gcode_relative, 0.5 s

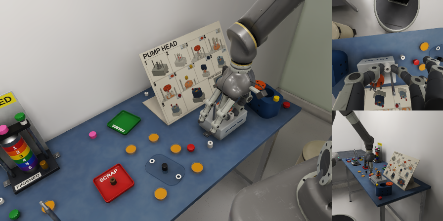R 466 -61 134, 0 3 -100, -14 99 3, 12, tips 0 -20 175, 30 100 174, 0 16 177, -30 101 174. Base. Camera -13 329 703, 70 -23 -68, -37 -92 -7

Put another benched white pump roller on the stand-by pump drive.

G91 G1 X78.3 Y-33.9 Z34.9 A0.9 B0.0 C-43.9 S0.0
M100 (index) 0.0 -2.8 1.2
M100 (ring) 0.0 -2.5 1.0
